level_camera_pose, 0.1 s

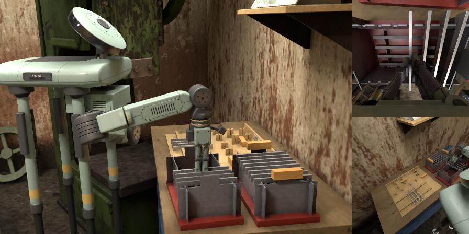R 70 492 1180, 0 100 0, 15 0 -99, 5. Base. Camera 630, -1 26 97, 100 3 0
R517623545500600500515500401005 B500500500

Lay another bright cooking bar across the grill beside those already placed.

R517623545500600500515500401020
